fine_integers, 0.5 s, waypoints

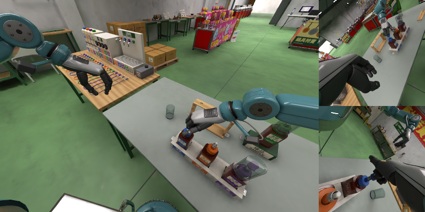R 429 -72 968, 19 11 -98, -2 99 10, 0, tips 65 96 80, 22 49 70, 5 49 72. L 436 309 1093, 0 0 -100, -57 82 -1, 22, tips 15 -29 124, 24 -65 126, 7 -65 126. Base. Head 12 45. Camera 156 17 1342, 70 15 -70, 21 -98 0
42942,-7170,96790,-206,29453,1551,0,6475,9587,7971,2244,4918,6968,504,4868,7165,43580,30924,109274,-9419,29950,-76,2161,1474,-2857,12411,2376,-6503,12588,662,-6534,12559,0,0,0,2102,7784

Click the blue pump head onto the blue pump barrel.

42929,-7276,96434,-265,29544,1194,0,6476,9595,7961,2236,4918,7044,504,4957,7470,43689,30950,109248,-9421,29960,-74,2176,1484,-2832,12416,2376,-6536,12616,660,-6515,12602,-2,1,0,2102,7784
